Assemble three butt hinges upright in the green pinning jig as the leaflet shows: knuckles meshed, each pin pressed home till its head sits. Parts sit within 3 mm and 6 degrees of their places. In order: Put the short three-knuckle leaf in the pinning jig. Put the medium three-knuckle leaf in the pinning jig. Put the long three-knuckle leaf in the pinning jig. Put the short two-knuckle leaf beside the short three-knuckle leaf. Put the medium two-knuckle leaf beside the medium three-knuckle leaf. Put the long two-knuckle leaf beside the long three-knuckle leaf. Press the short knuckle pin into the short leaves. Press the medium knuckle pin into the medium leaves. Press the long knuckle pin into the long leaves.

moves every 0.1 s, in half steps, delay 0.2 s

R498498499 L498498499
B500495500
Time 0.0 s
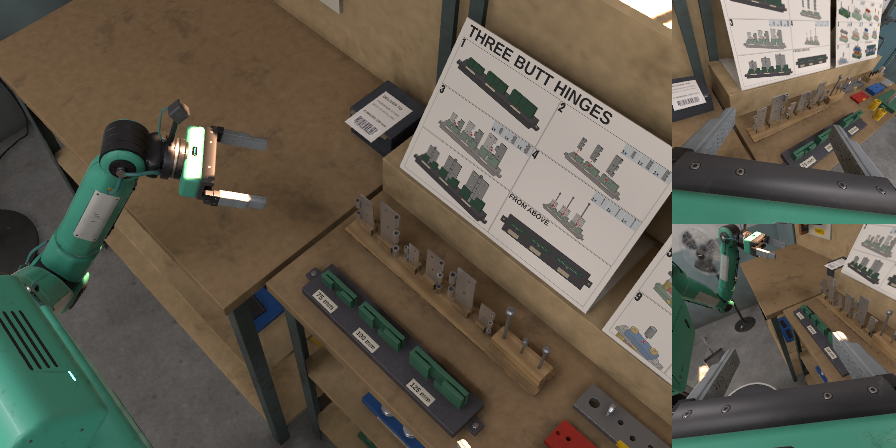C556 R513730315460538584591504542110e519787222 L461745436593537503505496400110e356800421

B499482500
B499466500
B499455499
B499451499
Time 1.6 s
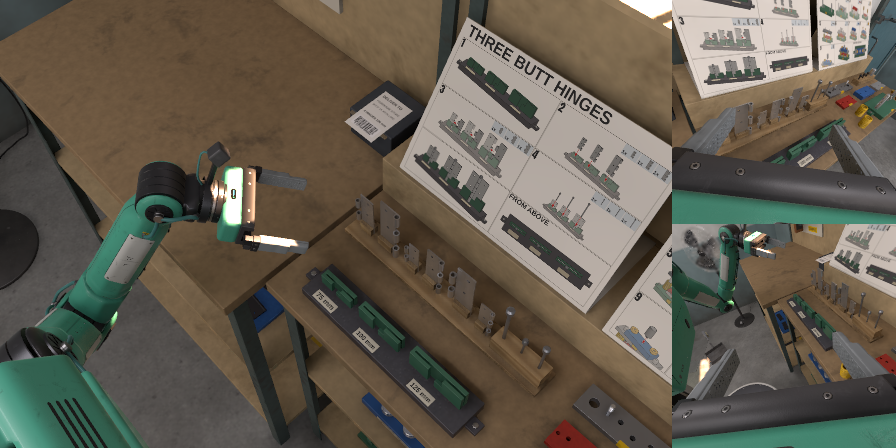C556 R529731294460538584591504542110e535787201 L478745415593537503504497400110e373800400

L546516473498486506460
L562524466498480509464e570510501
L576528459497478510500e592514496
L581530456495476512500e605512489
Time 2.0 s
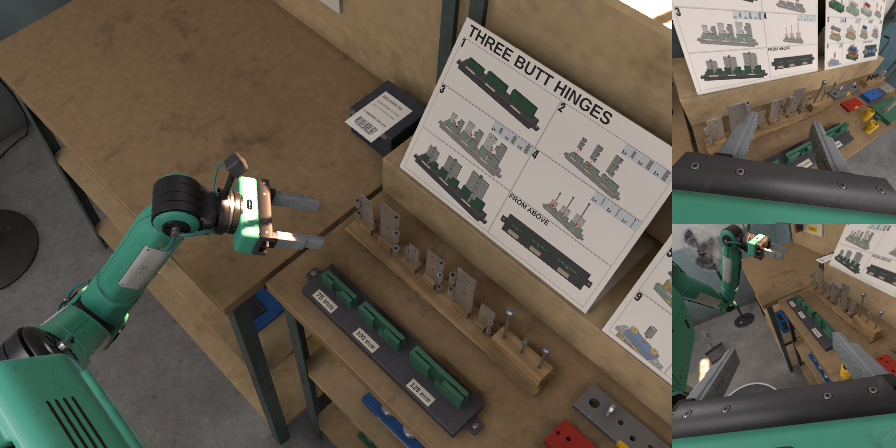C556 R529730294460538584591504542110e535787201 L485748412591540510512496401051e378800401

L581532453495474512500e612510481
L580530454495474512500e611508475
L575528456495476512500e597494487
L571524458497478510500e564450545
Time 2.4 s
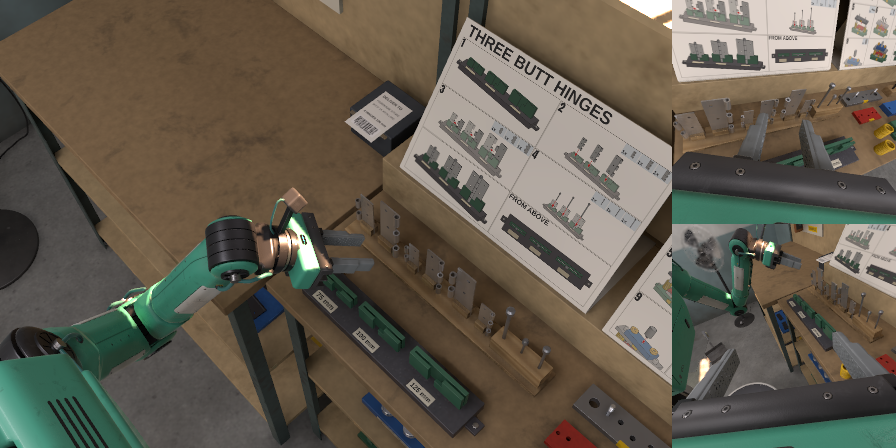C556 R529731294460538584591504542110e535787201 L503755402584548524531495405038e399803399

L570522457497478510500e546392608
L569526461495478512500e556364614
L565530466495476512500e576378574
L562530466494476513500e589412530
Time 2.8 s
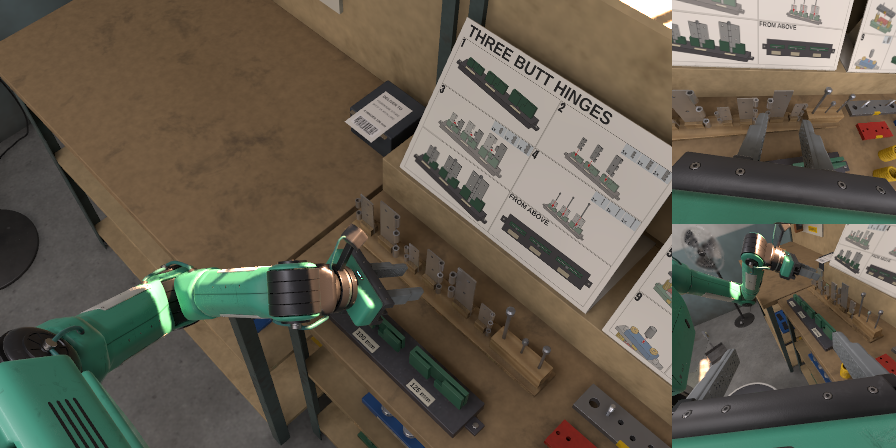C556 R529730294460538584591504542110e535787201 L519761392574556537547496412038e415792408

L558532470495478512500e586438503
L554538482495484509500e564450498
L548548496496488507500e541456503
L544558510496492505500e525460508
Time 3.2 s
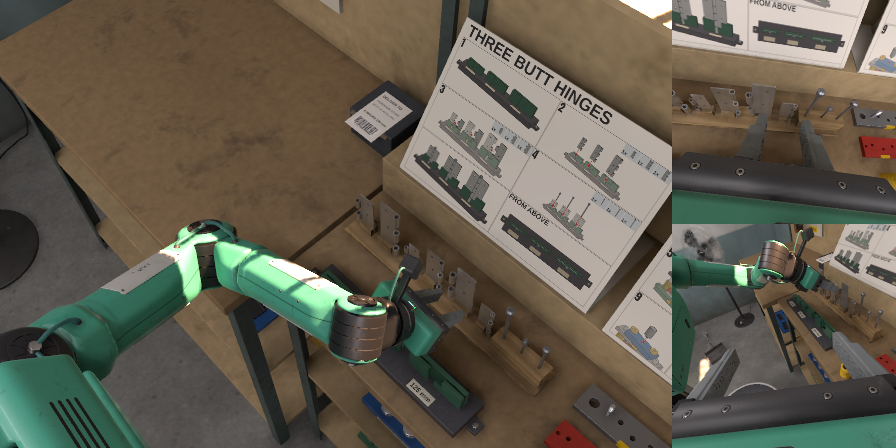C556 R530731294460538584591504542110e535787201 L533769386562562548562499422038e433772416

L534556518497494503500e514464511
L522544518499496502500e508468512
L511526512e502476510
hold
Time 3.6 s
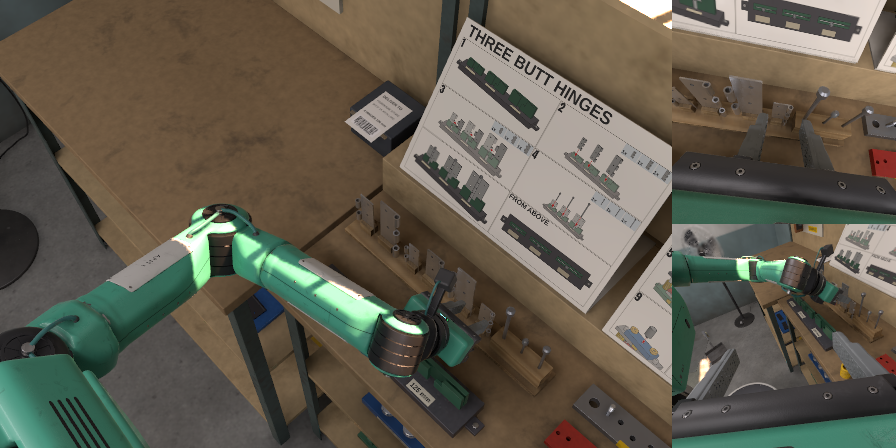C556 R529731294460538584591504542110e535787201 L542780388556565551567500426038e440763418

L497500500
hold
hold
hold
hold
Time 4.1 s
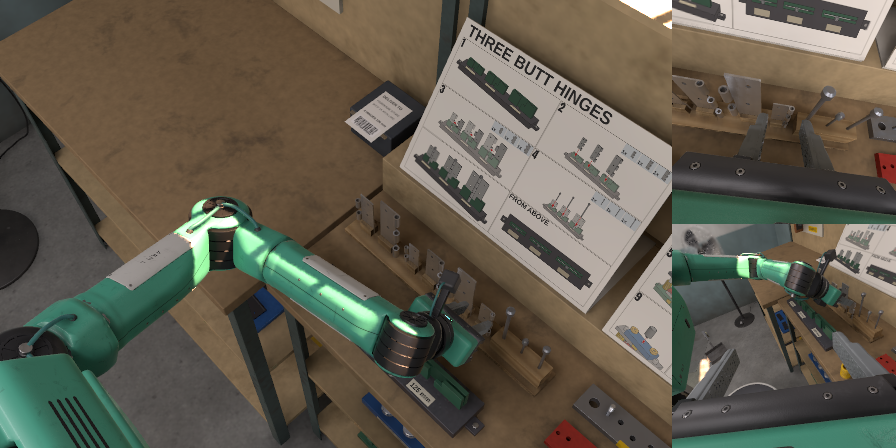C556 R529731294460538584591504542110e534787201 L543783389556565551567500426038e440760419

L496496499
hold
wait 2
L504508508e503486505
L513522519e505474509
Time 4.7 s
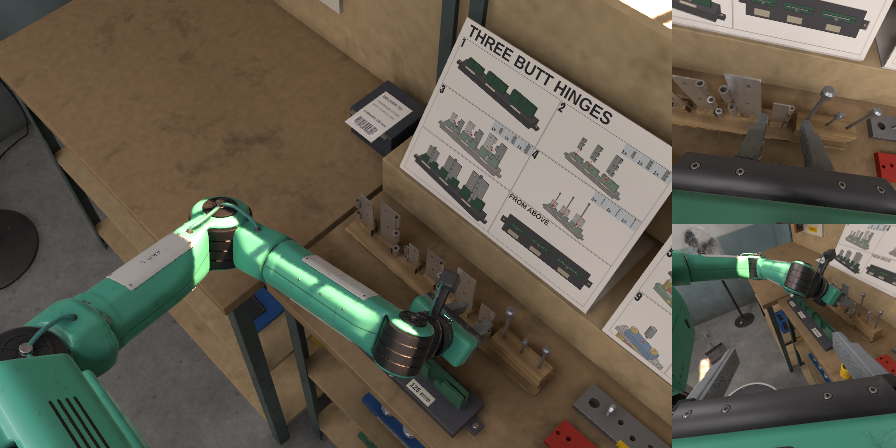C556 R529731294460538584591504542110e534787201 L543783389556565551567500426038e440760419

L521530525502500501500e506482505
L522534526e507486501
L521530522e510482500
L516522518e508488499
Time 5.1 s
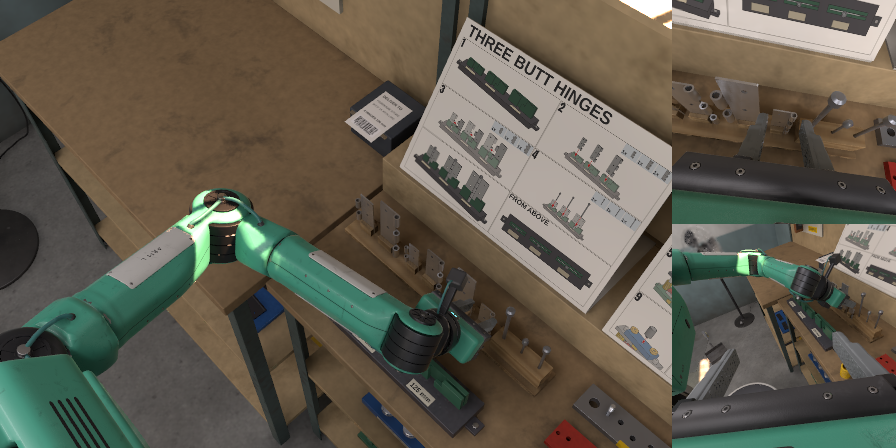C556 R529731294460538584591504542110e535787201 L546788393556565552567501426038e441757420

L508510509e506494499
L500502503
hold
L497498500500500500462
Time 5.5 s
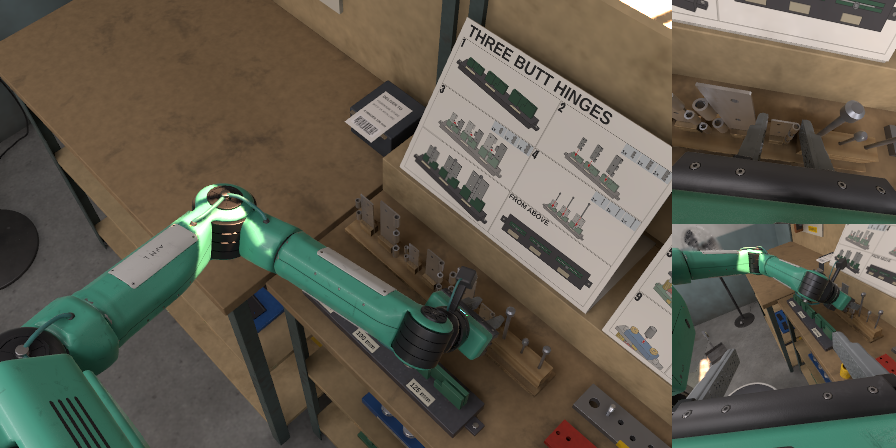C556 R529731294460538584591504542110e535787201 L550792396556565552567501426038e442754421

hold
hold
hold
L497494500
L497476500
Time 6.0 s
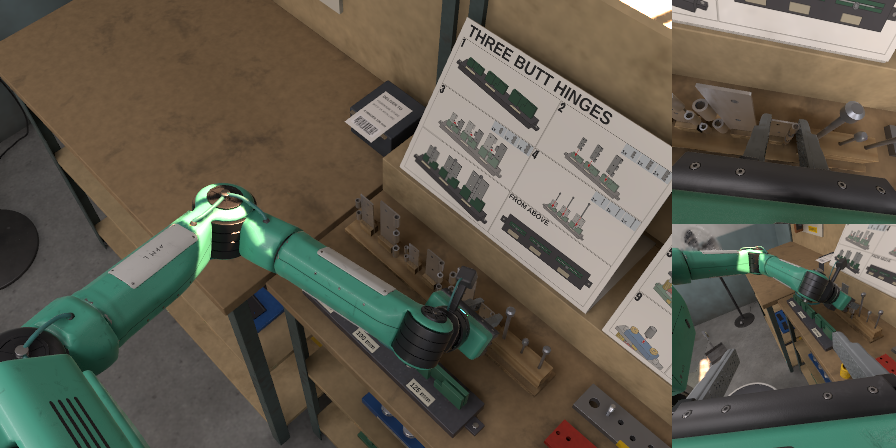C556 R529731294460538584591504542110e535787201 L550792396556565552567501426030e442754421

L494454498
L477452481
L455460470
L431474487
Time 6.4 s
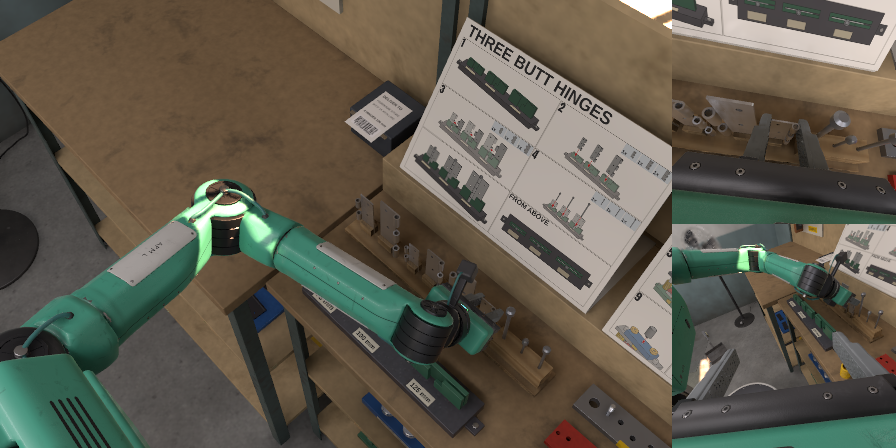C556 R530731294460538584591504542110e535787201 L549786396556565552567501426030e442752421

L412486512
L404492540
L406492560e402488543
L408492567e396480541
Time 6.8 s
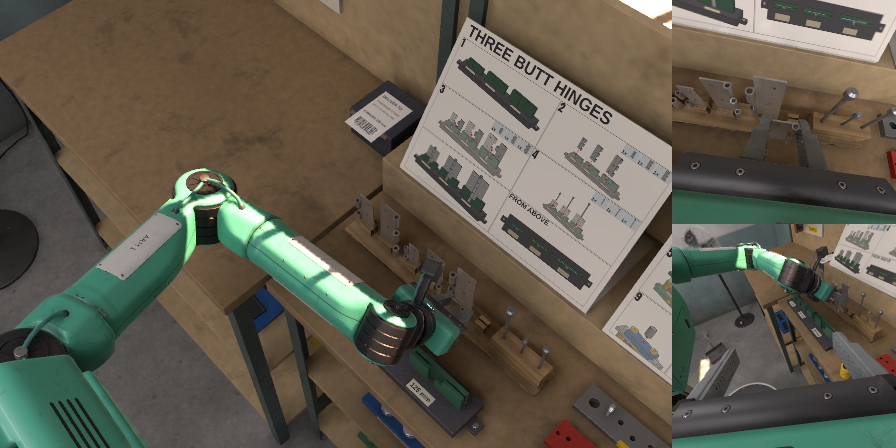C556 R529731294460537584591504542110e535787201 L534782395556565551567501426030e435751426

L409492565e391480534
L409492565501498498500e386480528
L411490567
L411492561
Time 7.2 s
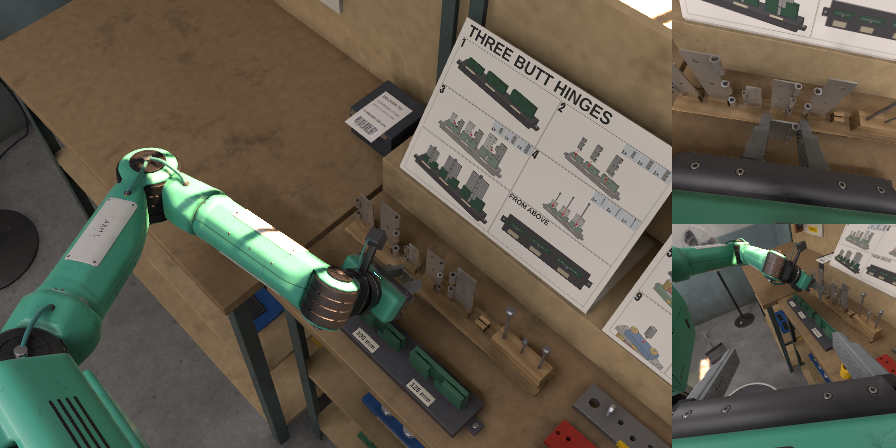C556 R529730294460538584591504542110e535788201 L515780409556565551567501426030e412748435

L410494552
L413498527
L420500499e423482496
L442504483502500501500
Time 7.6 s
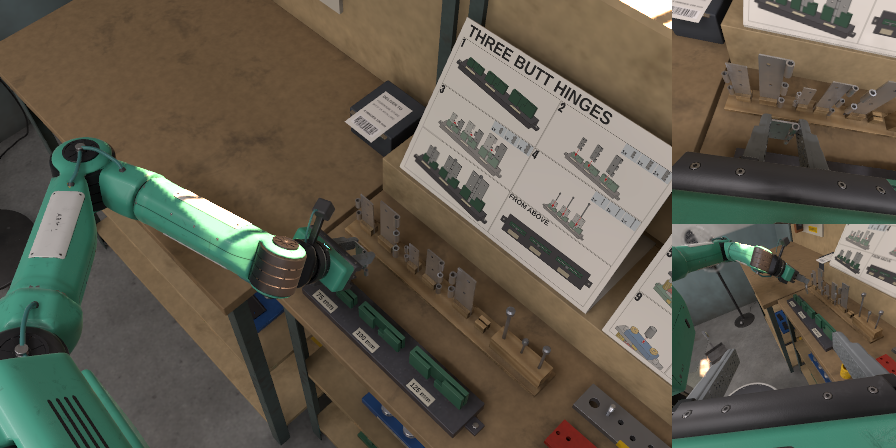C556 R529730294460538584591504542110e534787201 L496779421556565552568500427030e386743438

L463504479
L483502486
hold
hold
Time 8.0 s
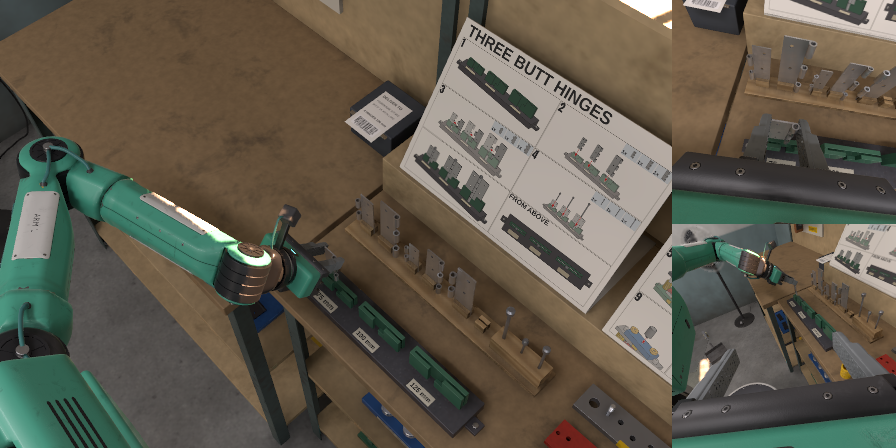C556 R529730294460538584591504542110e535787201 L485780418556565552568501426030e374741437

hold
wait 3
L500498497
hold
hold
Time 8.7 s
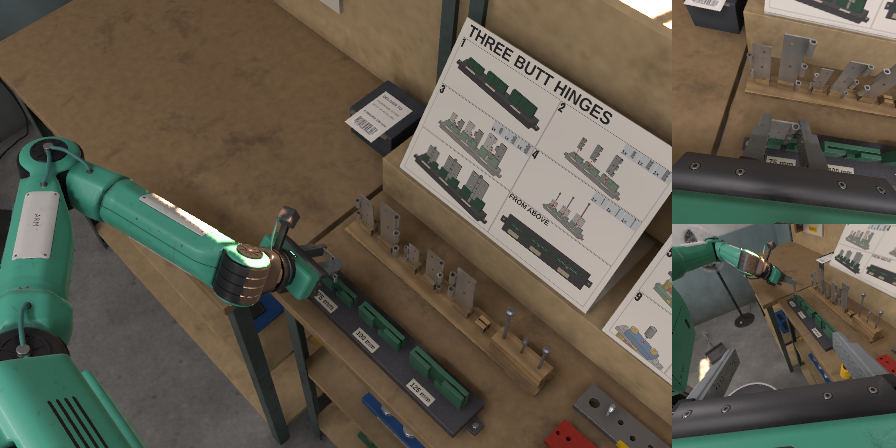C556 R529730294460538584591504542110e535787201 L485780418555565552568501426030e374741437

hold
L497508497
L497518497499500502500
L497520500
L497518500
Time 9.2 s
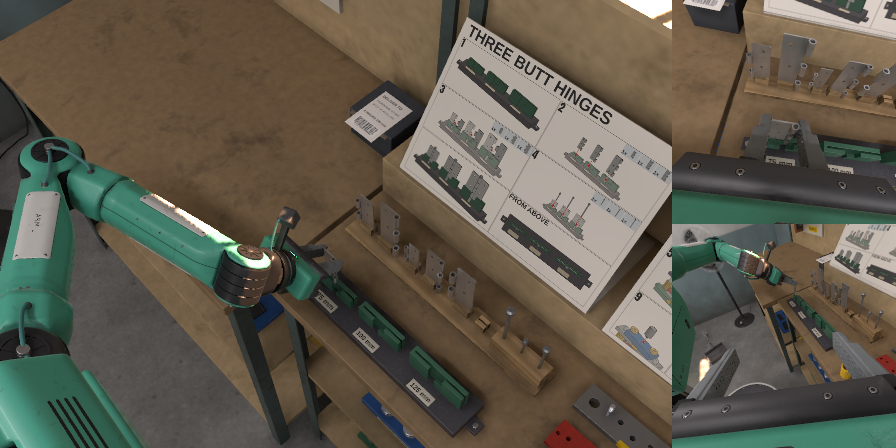C556 R529730294460538584591504542110e535787201 L485780417555565552568501426030e374742437

L497518500
L496520502
L497524500
L497524500
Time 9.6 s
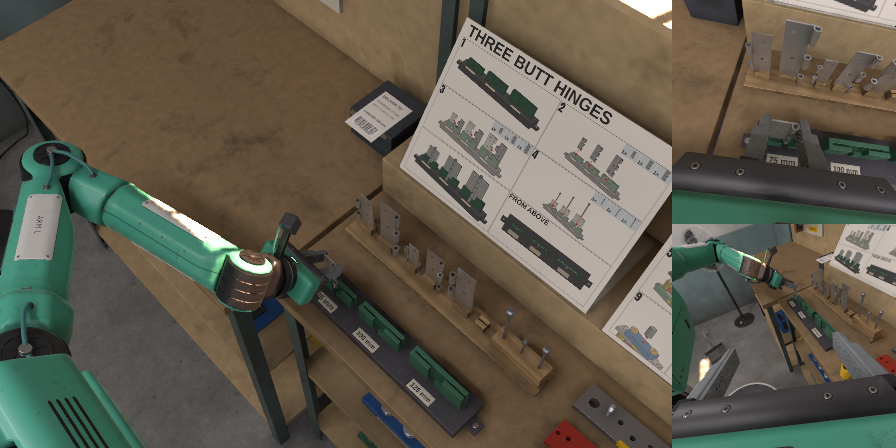C556 R529730294460538584591504542110e535787201 L485785418555566552568501426030e374743436

L497516500
hold
hold
L497500500500500500512
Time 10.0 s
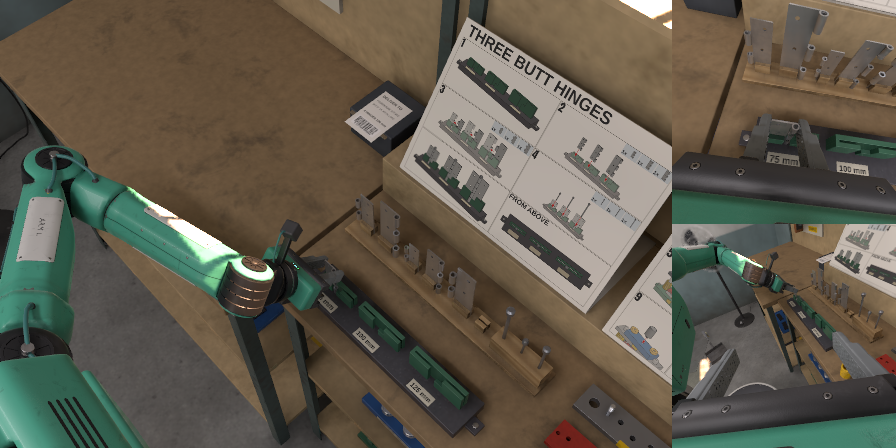C556 R529731294460538584591504542110e535787201 L485790418555566551567501426030e374745436

hold
hold
hold
L500494497
